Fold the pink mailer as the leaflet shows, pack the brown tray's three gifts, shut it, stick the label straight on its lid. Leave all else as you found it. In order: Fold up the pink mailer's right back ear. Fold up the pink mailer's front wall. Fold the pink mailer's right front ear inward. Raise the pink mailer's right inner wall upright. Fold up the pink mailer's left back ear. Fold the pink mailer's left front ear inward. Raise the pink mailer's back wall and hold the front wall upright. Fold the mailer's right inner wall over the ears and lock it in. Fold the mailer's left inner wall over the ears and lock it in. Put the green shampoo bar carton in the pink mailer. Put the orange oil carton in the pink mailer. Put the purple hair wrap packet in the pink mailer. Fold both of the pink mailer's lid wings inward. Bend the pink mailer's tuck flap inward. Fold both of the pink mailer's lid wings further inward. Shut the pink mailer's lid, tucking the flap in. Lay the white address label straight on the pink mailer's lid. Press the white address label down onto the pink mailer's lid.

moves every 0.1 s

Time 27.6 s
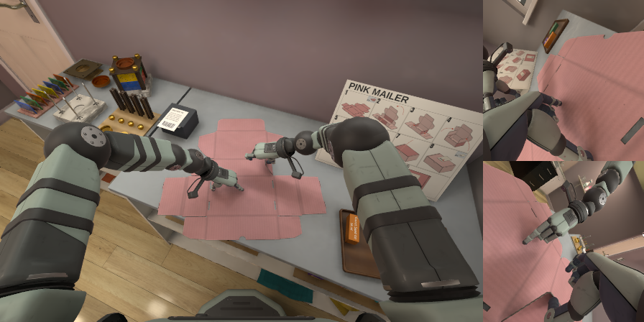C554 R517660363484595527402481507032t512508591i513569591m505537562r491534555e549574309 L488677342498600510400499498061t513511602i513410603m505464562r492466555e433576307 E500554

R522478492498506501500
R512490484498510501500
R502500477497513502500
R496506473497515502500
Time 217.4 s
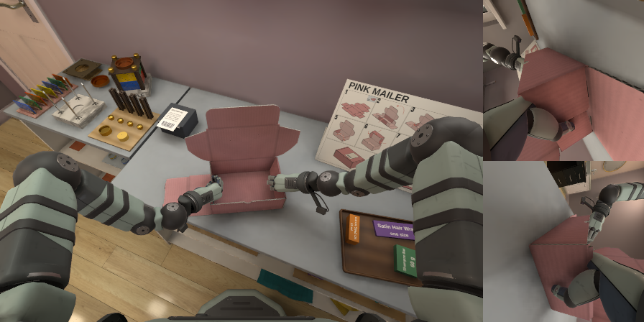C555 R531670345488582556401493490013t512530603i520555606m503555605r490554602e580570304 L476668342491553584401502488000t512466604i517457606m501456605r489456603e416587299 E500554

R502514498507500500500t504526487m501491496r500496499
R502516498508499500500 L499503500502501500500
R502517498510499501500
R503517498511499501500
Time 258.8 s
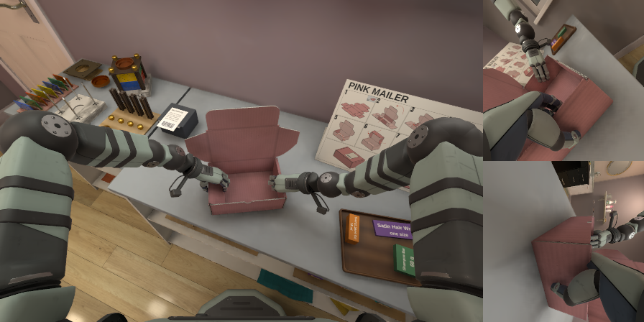C554 R532670346488580559401494488004t515532603i520547604m504549603r490549602e579570305 L477670338500600500401500490040t513482604i518429605m504429605r490431602e424567304 E500554

L495500502500500502500m500505500
L496500502500500502500t500498500i500505500m500504499
L496500502500500502500t500498500i500505500m500504499r500501500
L496500502500500502500t500498500m500504499
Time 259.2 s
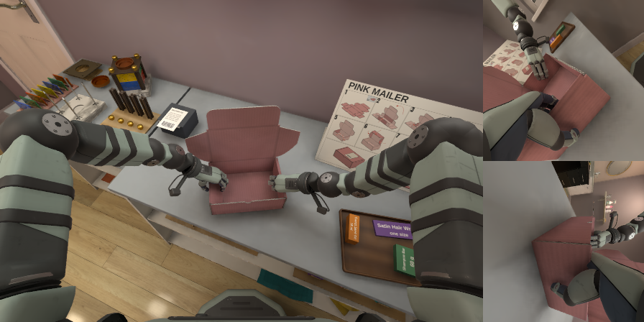C554 R532670346488580559401494488004t515532603i520547604m504549603r490549602e579570305 L476670338497600500401497490036t513479604i518431606m504431605r490431602e424567304 E500554

L497500502i500505500
hold
L499500500500500500500m499505499
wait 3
Lr499501500
hold
Lr500501500
hold
Lr500501500
L498501501
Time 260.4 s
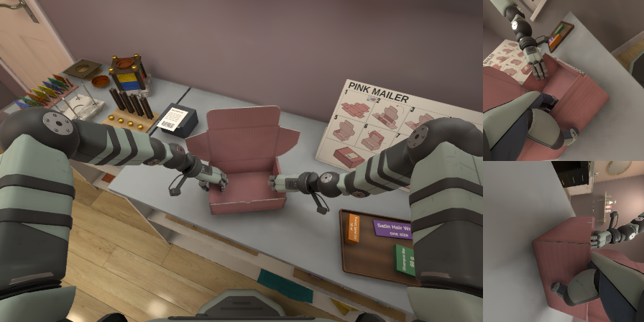C554 R532670346488580559401494488004t515532603i520547604m504549603r490549602e579570305 L476670338496600500401496490034t513478604i518431606m503431605r490433602e425566304 E500554

L495501503499499501500
L494501503r500501500
L494500503i499505499
L495500502502499500500
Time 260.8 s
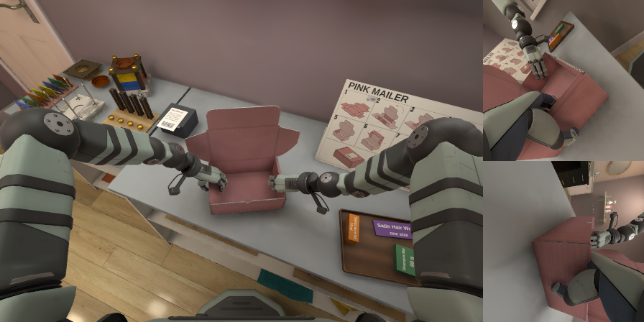C554 R532670346488580559401494488004t515532603i520547604m504549603r490549602e579570305 L475670339496600499401495490035t513478604i518431606m503431605r490432602e425566304 E500554

L496500501508499499500
L495500501513500498500
L495500501514500497500
L496501500514499497500
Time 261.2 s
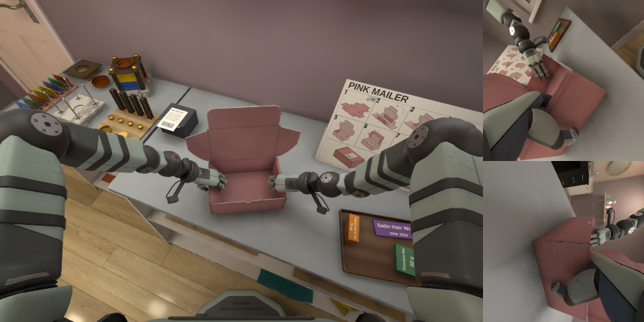C554 R532670346488580559401494488004t515532603i520547604m504549603r490549602e579570305 L475670339499599516401501490035t513478604i518430605m503431605r489433602e421566303 E500554

L496501500515499497500
L496501500515499498500
L496501500514499498500t500499500r500501500
L497501500514499497500t500498500i499507500
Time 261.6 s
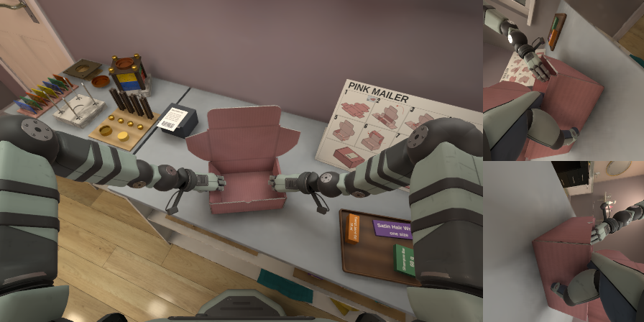C554 R532670346488580559401494488004t515532603i520547604m504549603r490549602e579571305 L475670338502593536401506490034t513478604i518430605m503432605r489433602e417567301 E500554

L497501500515498496500t500496499m500505499r500502500
L496501500513498497500t500495499i499509500m500506500
Lt500494498i499510499m500506499r500502500
Lt500495499i499511499m500507499
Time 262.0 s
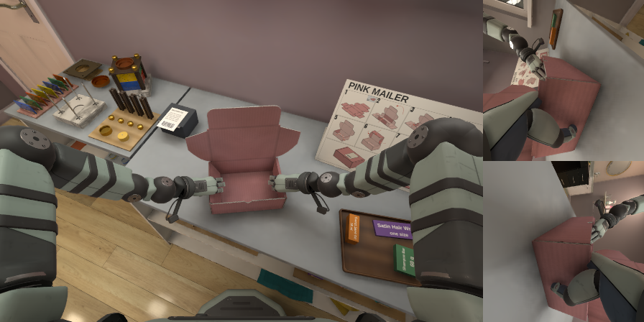C554 R532670346488580559401494488004t515532603i520547604m504549603r490549602e579571305 L475670338504588548401511490027t514472602i518431605m503433606r489435602e414571300 E500554

Lt500495499i499512499r500502500
R501512498 L497500502t500495499m500507499r500502500
Lt500493498i499513498m500508498r500503499
Lt501492498i499513498m500508498
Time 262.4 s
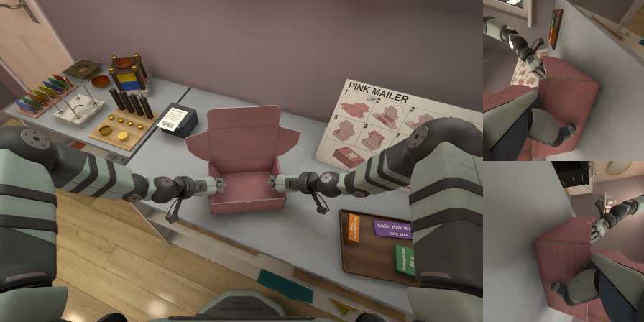C554 R532670346488580559401494488004t515532603i520548604m504549603r490549602e579570305 L475670338504588548401511490023t513470602i518434606m503435606r490437602e414571300 E500554

Lt501491497i499514498m500508498
Lt501490497m500508498r500502500
Lt501489496i499515497m500509498
Lt501488495r500502500
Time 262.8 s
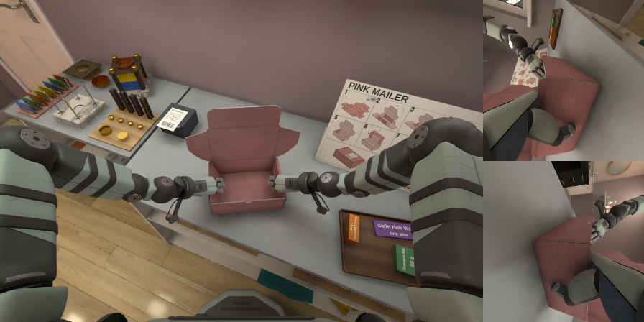C554 R532670346488580559401494488004t515532603i520548604m504549603r490549602e579570305 L474670338504588548401510490021t513469602i519435606m503436606r489438602e414571300 E500554

Lt502487495i498516497m500509498r500503500
Lt502486494m500510497
Lt502485493i498517496r500503500
Lt502483493i499517496m500510497r500504499
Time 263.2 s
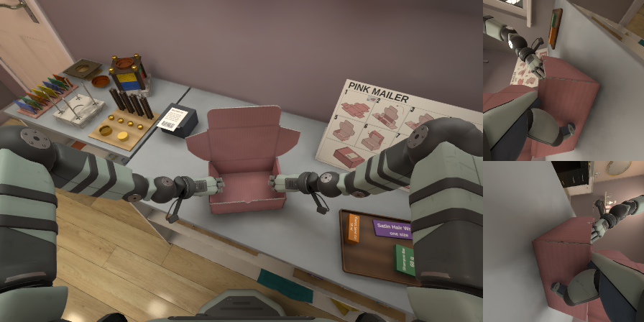C554 R532670346488580559401494488004t515532603i520548604m504549603r490549602e579570305 L474670338504588548401510490020t513469602i518436605m503437606r489438602e414571300 E500554

Lt503482493i499518496m501511497
Lt503481492i499518496
Lt503480491i499519495m500511497
Lt503479490i499520495m500512497
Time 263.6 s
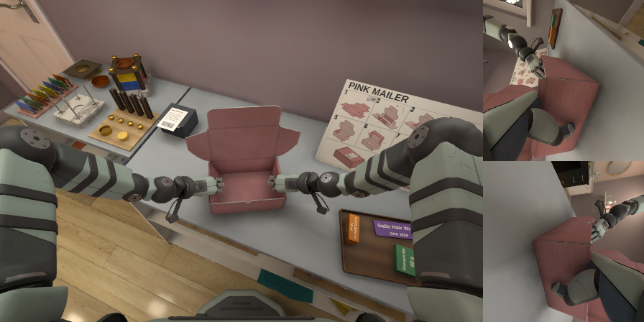C554 R532670346488580559401494488004t515532603i520548604m504549603r490549602e579570305 L474670338504588548401510489019t513468602i519437606m503438606r489439602e414571300 E500554

L498499502502500500500t504478489m500512496r500504499
L498499501503500504500t504477488i498521494m500513496
L499500501503500509500
L500501501503500514500e515489506
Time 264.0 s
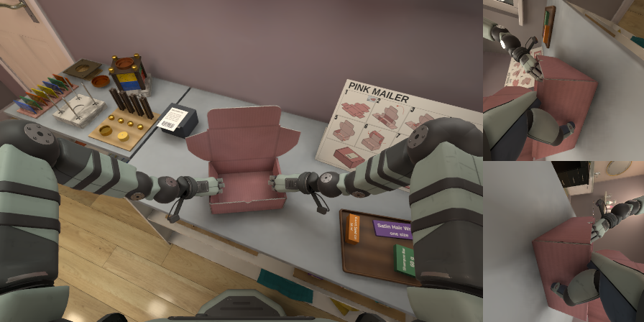C554 R532670346488580559401494488004t515532603i520547604m504549603r490549602e580570305 L474671338496587550400501490016t514467602i519438605m503439606r489441602e416569301 E500554

L501501501504500516500
L502501501505500517500
R501513498 L501502501504499516500t503477488r501503500
hold
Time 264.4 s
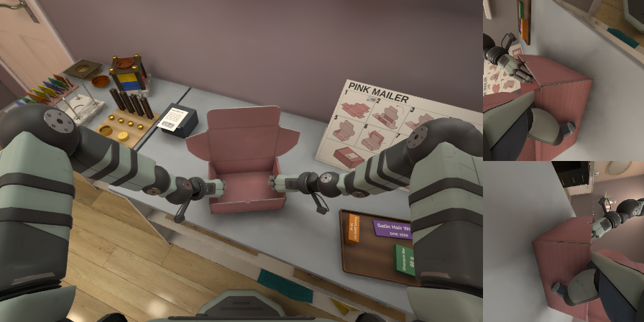C554 R532670346488580559401494488004t515532603i520547604m504549603r490549602e579571305 L474671338477581554403479490014t514468602i518440605m503442605r490444601e426565304 E500554

L499500501501499500500
L498500502499500492500m501507497r500502500
L497500502497500486500
L497499502497499484500t502475487m501509497r500502500
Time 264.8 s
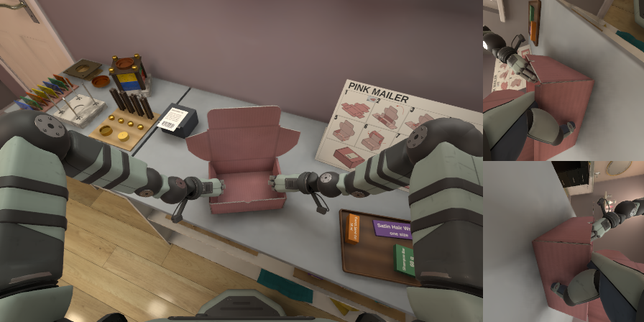C554 R532670346488580559401494488004t515532603i520547604m504549603r490549602e579571305 L474671338489585552401493490014t514467602i518441605m504442605r490444602e422566303 E500554

L497498502497499484500
L498498502498499488500i499518495r500504499
L498498502499500493500
L499498502500500496500
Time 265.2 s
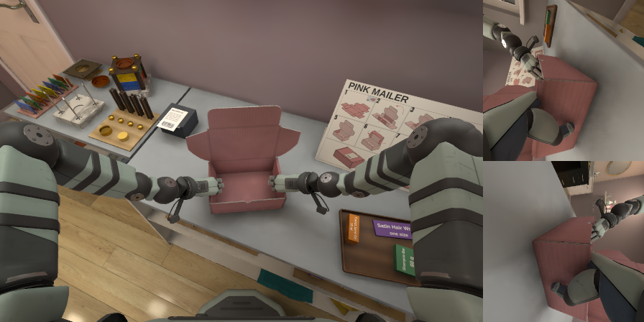C554 R532670346488580559401494488004t515532603i520548604m504549603r490549602e579571305 L474671338499587549401505489013t513467602i519442605m504442606r490443602e416570301 E500554

hold
hold
L499499501502501503500
L500500501503501508500
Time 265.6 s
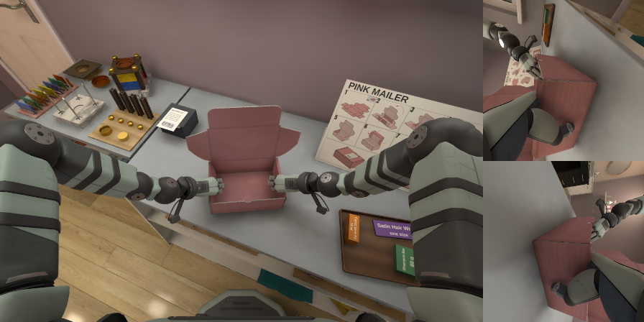C554 R532670346488580559401494488004t515532603i520548604m504549603r490549602e579571305 L474671338495586551401501489013t513467602i519441605m504442606r490443602e416569301 E500554

L501500501504501512500
L502500501504501514500t505476487r500505498e518490506
L502500501503501511500
L501500501502501506500
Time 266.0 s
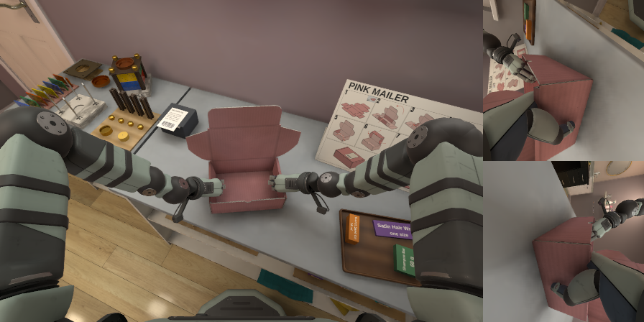C554 R532670346488580559401494488004t515532603i520548604m504549603r490549602e579571305 L474670339482582554402484490012t514467602i518441605m504443605r490446601e423565303 E500554

L500500501500500497500
L498500501497499488500
L498500501496499483500
L498499501497500484500
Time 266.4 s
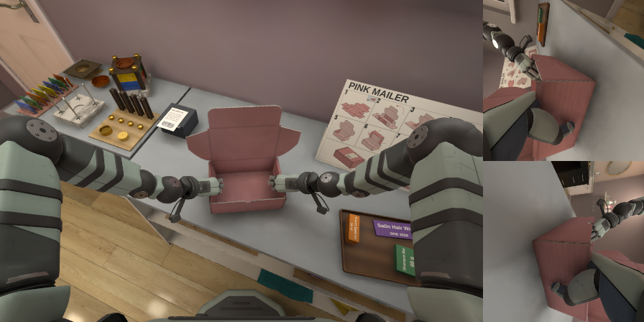C554 R532670346488580559401494488004t515532603i520547604m504549603r490549602e580571305 L474670338495586551401500490012t513467602i518443605m504443605r489445601e418568302 E500554

L498498501498500488500
L499498501499500493500
hold
L499499501500501497500i499515495m499508497r501504499
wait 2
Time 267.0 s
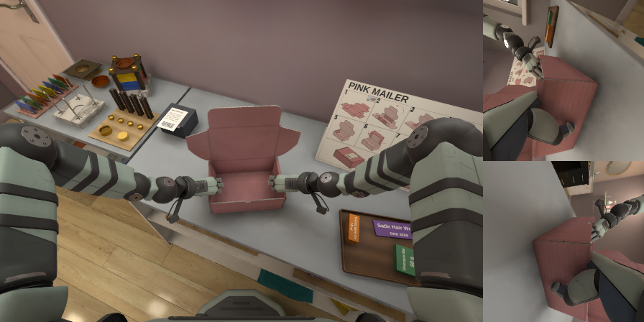C554 R532670346488580559401494488004t515532603i520548604m504549603r490549602e579571305 L474670338500587549401506489012t513467602i519443605m503443606r490444601e415570300 E500554

L500499501502501502500
L500499501503501506500
L501499500504502510500
L502500500504502512500
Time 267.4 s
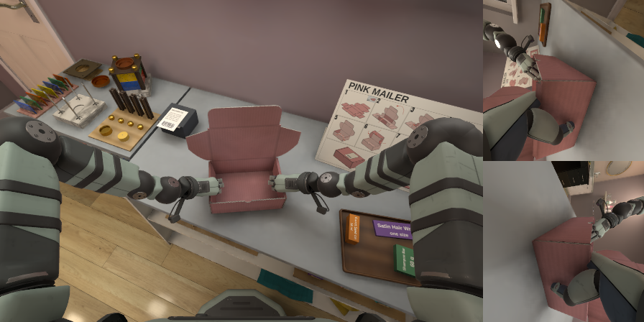C554 R532670346488580559401494488004t515532603i520548604m504549603r490549602e580570305 L474670339492585552401497490011t513466602i519443605m503443606r490444601e419568302 E500554

L502500500504501511500
L502500500503500506500t504475487i498518494m501510496
L501500500500500497500
L500500500498500489500
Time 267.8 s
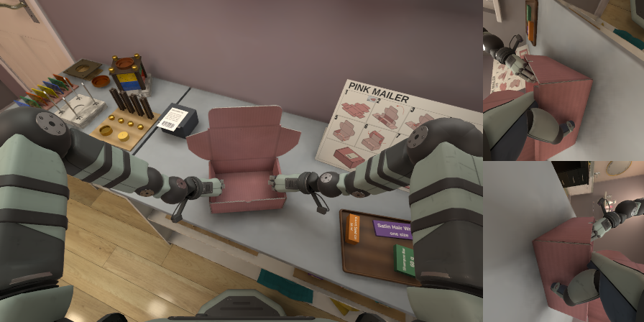C554 R532670346488580559401494488004t515532603i520548604m504549603r490549602e580571305 L474670339486583553401489491010t514466602i518443605m503444605r490446601e422566303 E500554

L499499501497500485500
L498499501497500485500
L499498501498500489500e483511493
L499498501t506474485i499515495
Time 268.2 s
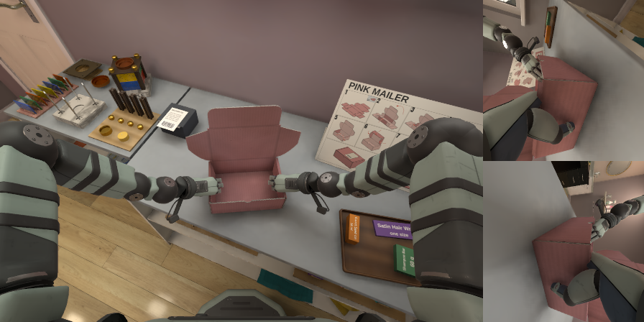C554 R532670346488580559401494488004t515532603i520548604m504549603r490549602e580571305 L474670338500587549401506490010t513467603i518445605m504444605r490445601e415570300 E500554

L499498501500501496500
hold
hold
L500499501502501502500
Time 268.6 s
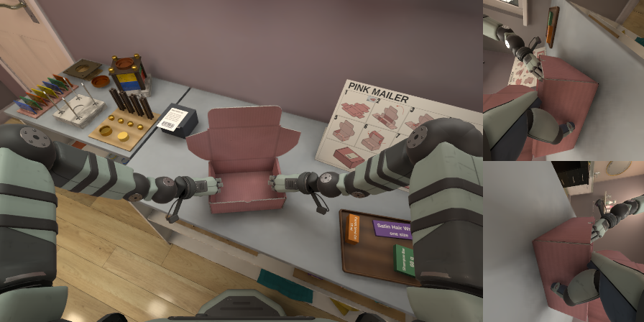C554 R532670346488580559401494488004t515532603i520548604m504549603r490549602e579571305 L474670338501587549401507489010t513467603i519445605m504444605r490445601e414571300 E500554

L501499500504501507500
L502500500505501510500
L502501500505501511500
L502500500503501505500
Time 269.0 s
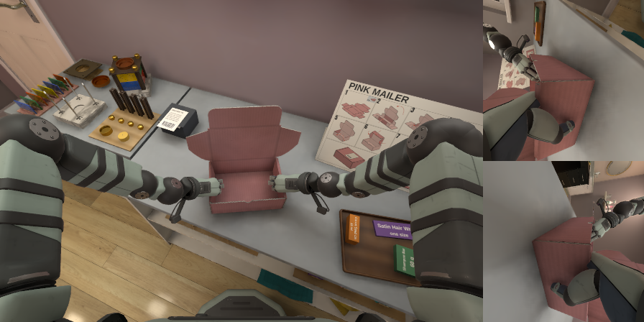C554 R532670346488580559401494488004t515532603i520547604m504549603r490549602e580571305 L474671339489584553401493490008t514465602i519444605m504444605r490445601e420567302 E500554

L501499500500501496500
L500499500497500489500
L500499501497499486500
L500499501498500489500
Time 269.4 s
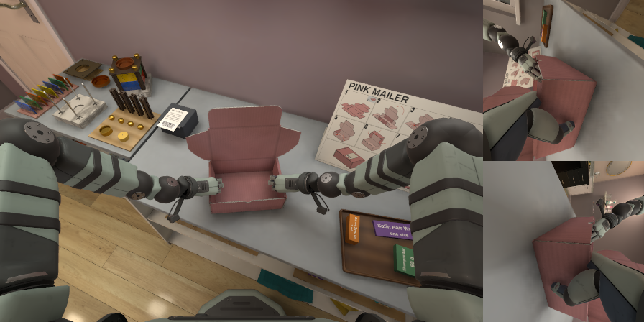C554 R532670346488580559401494488004t515532603i520548604m504549603r490549602e580571305 L474670338498587550401504490009t514466602i519445605m504445605r490445601e416569301 E500554

L500498501499501494500
L500498501500501496500m500507497
hold
Lt506474486
